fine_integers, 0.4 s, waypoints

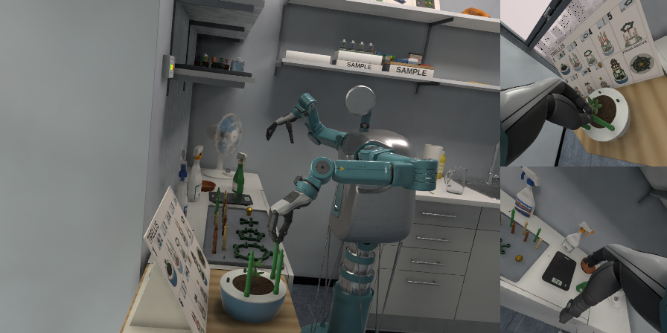R 410 -291 347, 0 0 -100, 100 0 0, 96, tips 15 -12 123, 21 106 124, 4 106 125. L 378 628 194, 3 3 -100, -76 -65 -4, 0, tips 15 -39 124, 21 -55 125, 4 -53 125. Base. Camera 408 1713 607, 6 -98 -20, -99 -9 12
41022,-29101,34713,-22212,-22217,-15,9600,1502,-1201,12308,2122,10563,12425,404,10632,12533,37778,62784,19431,-28258,12912,-227,0,1533,-3944,12416,2094,-5533,12501,444,-5341,12451,0,0,0

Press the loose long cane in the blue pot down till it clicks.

41061,-29040,34701,-22212,-22217,-2,9600,1500,-1198,12309,2123,10560,12426,403,10630,12534,37654,62755,17705,-28270,12923,-214,0,1586,-4371,12291,2080,-5309,12434,446,-5354,12453,-5,4,3
